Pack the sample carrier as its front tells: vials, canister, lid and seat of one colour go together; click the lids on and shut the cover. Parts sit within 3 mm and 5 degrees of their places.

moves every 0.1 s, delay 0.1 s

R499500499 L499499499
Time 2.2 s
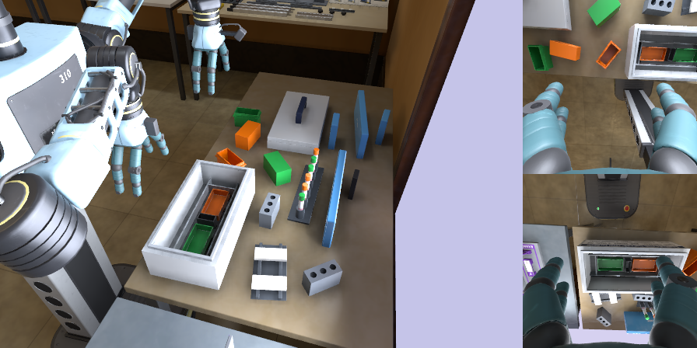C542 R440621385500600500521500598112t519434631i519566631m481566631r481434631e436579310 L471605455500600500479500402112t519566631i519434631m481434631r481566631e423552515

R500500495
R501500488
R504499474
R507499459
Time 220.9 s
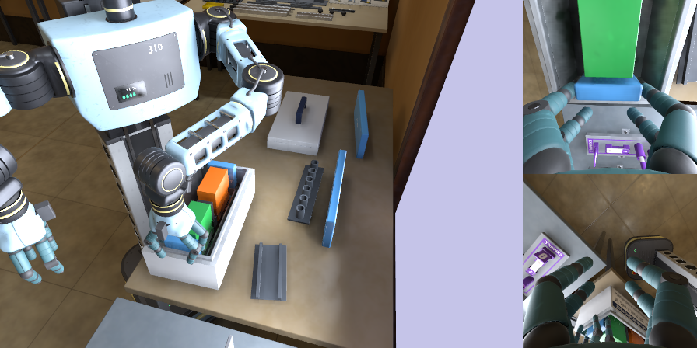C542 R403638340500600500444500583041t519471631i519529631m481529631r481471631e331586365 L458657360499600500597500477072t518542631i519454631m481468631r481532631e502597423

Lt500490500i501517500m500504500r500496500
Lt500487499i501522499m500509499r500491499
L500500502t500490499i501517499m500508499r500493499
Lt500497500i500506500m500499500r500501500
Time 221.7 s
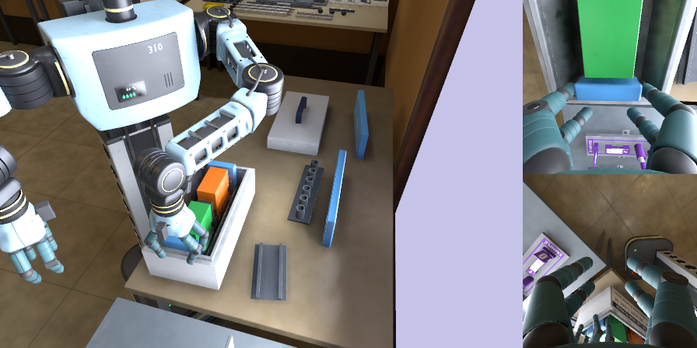C542 R403638340500600500444500583041t519471631i519529631m481529631r481471631e331586365 L458658360500600500597500477076t518544631i519452631m481467631r481533631e502597423

L500499501t500506500i500493500
Li500499500m500488500
Li500504500
hold
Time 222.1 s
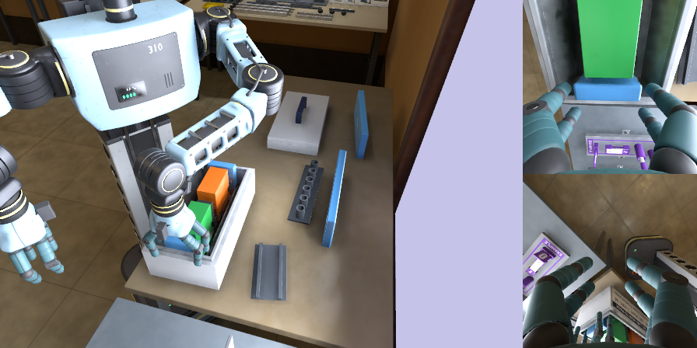C542 R403638340500600500444500583041t519471631i519529631m481529631r481471631e331586365 L458657360499600500597500477091t518552631i519444631m481451631r481549631e502597423

hold
Lr500501500
L501498502
L501492502
L501483502
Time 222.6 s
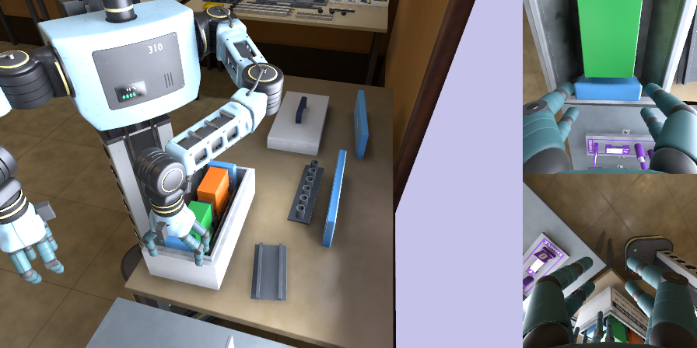C542 R403638340500600500444500583041t519471631i519529631m481529631r481471631e331586365 L458657360500600500597500477087t518551631i519448631m481449631r481551631e502597423

L503472503
L508464506
L523464515
L539469525
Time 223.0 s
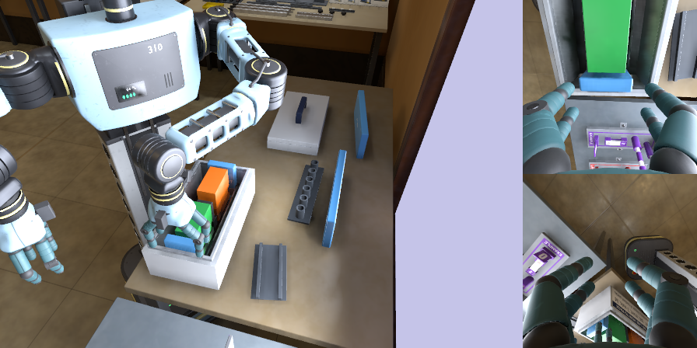C542 R403638340500600500444500583041t519471631i519529631m481529631r481471631e331586365 L459649361499600500597500477087t518551631i519448631m481449631r481551631e503593423

L553480533
L560489537
L563495539
L563499540501501499500
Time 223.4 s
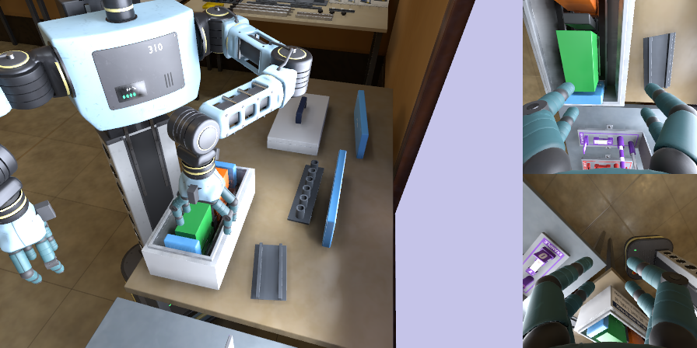C542 R403638340500600500444500583041t519471631i519529631m481529631r481471631e331586365 L475642370499600499597500477087t518551631i519448631m481449631r481551631e517590432

L563500540
L563500540
L563500540501501500500
L563500540
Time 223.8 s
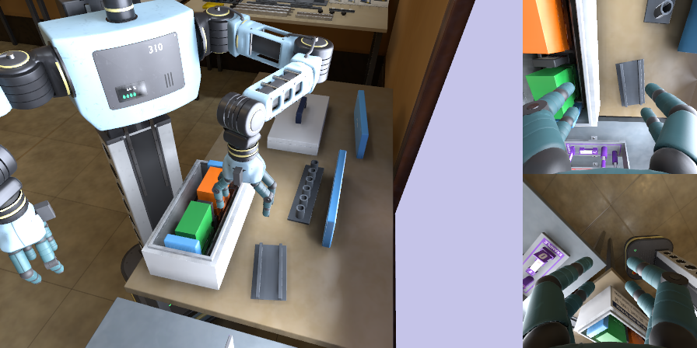C542 R403638340500600500444500583041t519471631i519529631m481529631r481471631e330586365 L495642382500600499597500476087t518551631i519448631m481449631r481551631e531590448

L564500540
L564501540501501500500
L563501539
L563502539500501499500
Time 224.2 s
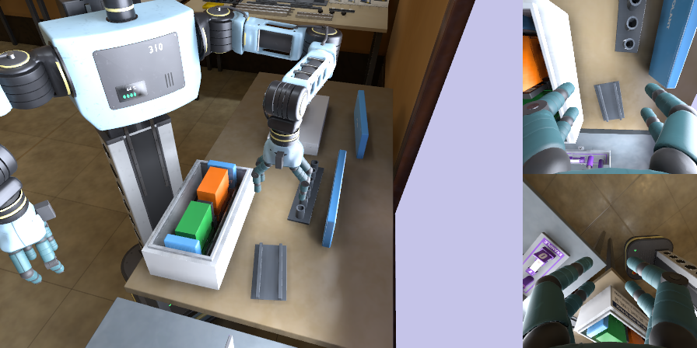C542 R403638340500600500444500583041t519471631i519529631m481529631r481471631e330586365 L516642394499600499597501475087t518551631i519448631m481449631r481551631e539590465

L563502539500501499500
L563502539
L562503539
L559505537
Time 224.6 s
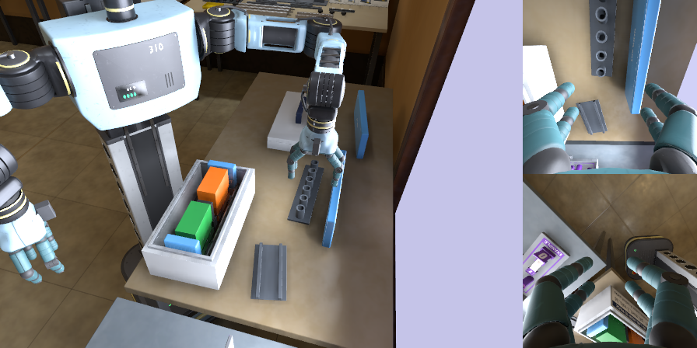C542 R403638340500600500444500583041t519471631i519529631m481529631r481471631e331586365 L536643406499600499597500474087t518551631i519448631m481449631r481551631e542590481

L548508531
L535509523
L520507514
hold
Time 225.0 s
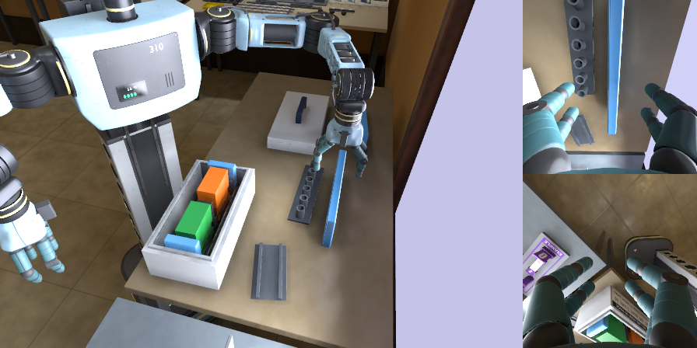C542 R403638340500600500444500583041t519471631i519529631m481529631r481471631e331586365 L551645415500600499597500474087t518551631i519448631m481449631r481551631e542590491

L503501503
hold
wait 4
L498499500
hold
